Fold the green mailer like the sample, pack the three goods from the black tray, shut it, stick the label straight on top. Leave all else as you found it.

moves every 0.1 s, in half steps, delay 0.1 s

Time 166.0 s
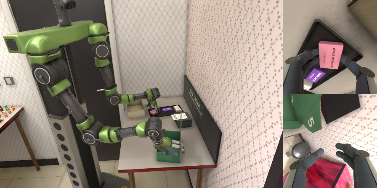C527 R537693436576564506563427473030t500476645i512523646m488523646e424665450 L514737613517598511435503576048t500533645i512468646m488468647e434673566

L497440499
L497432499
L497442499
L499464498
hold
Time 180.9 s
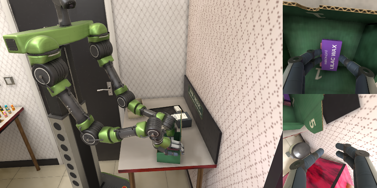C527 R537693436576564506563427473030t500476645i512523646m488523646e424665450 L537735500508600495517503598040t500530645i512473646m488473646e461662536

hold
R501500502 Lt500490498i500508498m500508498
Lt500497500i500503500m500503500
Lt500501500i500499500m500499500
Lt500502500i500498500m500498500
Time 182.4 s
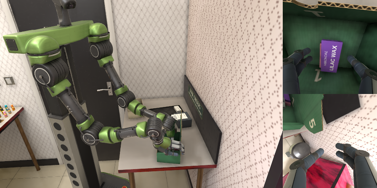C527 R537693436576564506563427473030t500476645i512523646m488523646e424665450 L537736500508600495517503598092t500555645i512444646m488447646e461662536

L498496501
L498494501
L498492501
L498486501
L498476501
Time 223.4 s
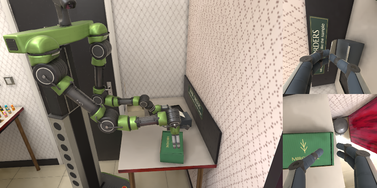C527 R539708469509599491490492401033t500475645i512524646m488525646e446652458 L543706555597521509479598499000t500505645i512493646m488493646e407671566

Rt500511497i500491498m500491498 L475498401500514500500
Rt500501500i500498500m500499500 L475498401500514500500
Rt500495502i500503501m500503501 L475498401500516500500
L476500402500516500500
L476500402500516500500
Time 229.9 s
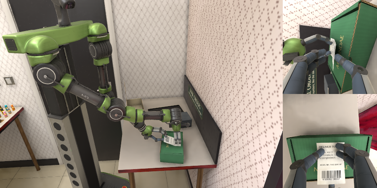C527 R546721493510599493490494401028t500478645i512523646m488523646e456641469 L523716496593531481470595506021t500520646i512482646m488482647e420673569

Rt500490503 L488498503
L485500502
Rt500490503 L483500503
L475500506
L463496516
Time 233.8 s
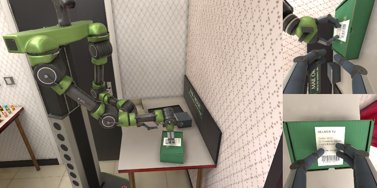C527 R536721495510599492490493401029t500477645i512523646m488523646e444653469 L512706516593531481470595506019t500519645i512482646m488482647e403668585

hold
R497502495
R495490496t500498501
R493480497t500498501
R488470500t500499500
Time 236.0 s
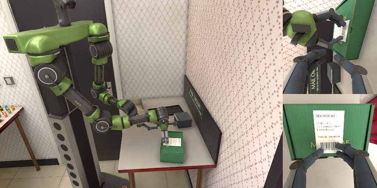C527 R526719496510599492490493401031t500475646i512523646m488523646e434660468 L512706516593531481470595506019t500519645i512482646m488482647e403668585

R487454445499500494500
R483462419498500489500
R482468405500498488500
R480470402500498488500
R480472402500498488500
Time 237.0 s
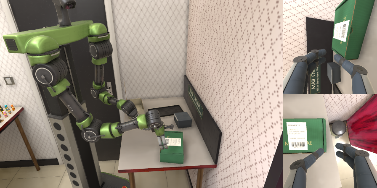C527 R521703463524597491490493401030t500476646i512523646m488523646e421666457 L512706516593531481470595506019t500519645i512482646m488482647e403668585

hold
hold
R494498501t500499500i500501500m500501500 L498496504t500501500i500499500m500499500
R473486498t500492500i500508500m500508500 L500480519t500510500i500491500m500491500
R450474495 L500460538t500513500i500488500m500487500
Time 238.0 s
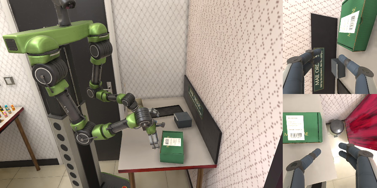C527 R507695459526596491490493401046t500468646i512531646m488530646e411670457 L513696526593531480470595506045t500531645i512470647m488470647e394665584

L501480518
L499494505
hold
hold
hold
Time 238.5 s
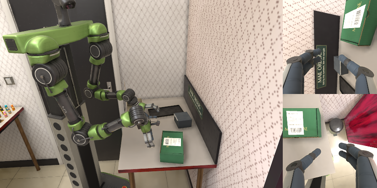C527 R502692459525596491490493401046t500468646i512531646m488530646e407671457 L513691531593531481470595506045t500532645i512469647m488470647e391665582

hold
L494498501
hold
L496498500
hold
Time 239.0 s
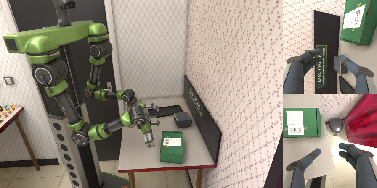C527 R502692459525596491490493401046t500468646i512531646m488530646e407671457 L513691531593531481470595506045t500532645i512469647m488470647e391664582

L497498499
hold
hold
hold
hold
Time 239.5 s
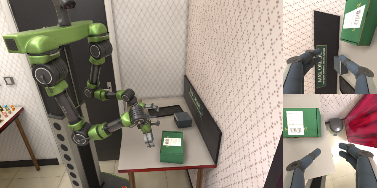C527 R502692459525596491490493401046t500468646i512531646m488530646e407671457 L513691531593531481470595506045t500532645i512469647m488470647e391664582

hold
hold
hold
hold
hold
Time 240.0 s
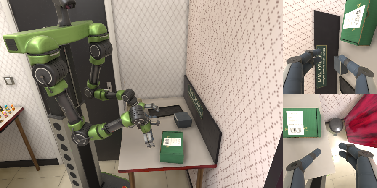C527 R502692459525596491490493401046t500468646i512531646m488530646e407671457 L513691531593531481470595506045t500532645i512469647m488470647e391664582

done
